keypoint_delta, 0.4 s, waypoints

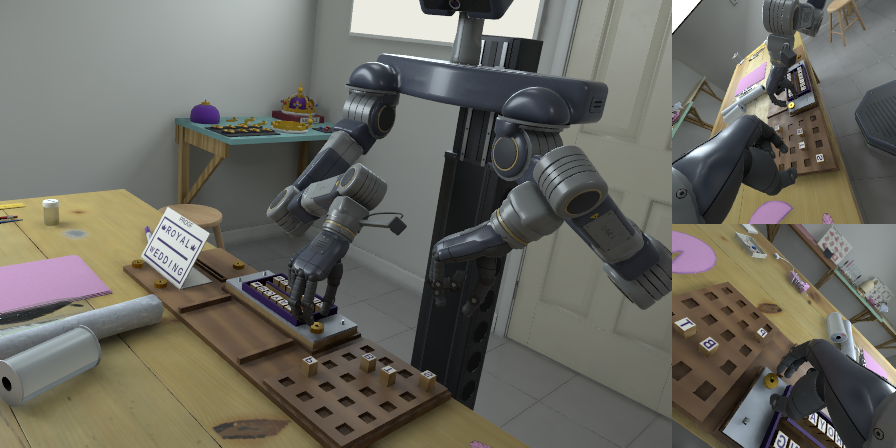R 13 460 885, 0 100 -1, -64 -1 -76, 32, tips 15 24 125, 24 71 125, 6 70 126, -10 40 65, -21 39 59. L 208 346 737, 0 100 0, 87 0 -50, 13, tips 15 -27 124, 15 -67 126, 7 -44 74, -10 -40 66, -21 -39 59. Base. Camera 530, 3 32 95, 99 -10 0

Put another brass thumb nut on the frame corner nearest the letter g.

R415495635503499506498500498t500500500i500500500m500500500r500500501l500500500 L500500501495499501503500497t500500500i500500500m500500500r500500500l500500500 B500500500
